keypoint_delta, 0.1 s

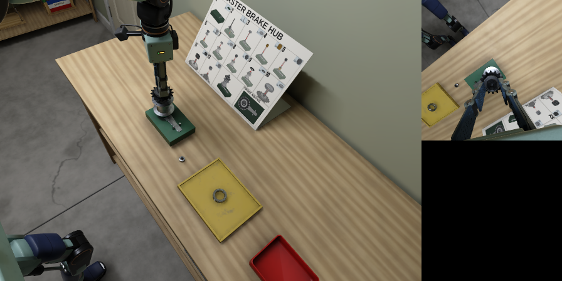R -99 560 549, -1 100 0, -31 0 95, 36. Base. Camera 1573, 7 84 54, 100 -8 0

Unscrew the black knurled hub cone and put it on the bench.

R500500500489500535511500465
